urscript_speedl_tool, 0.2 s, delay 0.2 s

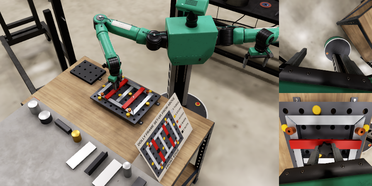R -195 1312 1278, 0 100 0, 44 0 90, 36. L 668 1080 1208, 0 100 0, -100 0 -5, 110. Base. Camera 1411, -2 74 68, 100 3 0

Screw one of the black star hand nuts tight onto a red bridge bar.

speedl(in_tool([0.002, 0.000, 0.002, -0.02, -0.01, 2.08]), a=5) # right
rq_move(254) # right
speedl(in_tool([0.000, 0.000, 0.000, 0.00, 0.00, 0.00]), a=5) # left
rq_move(0) # left
set_base([0.000, 0.000, 0.00])
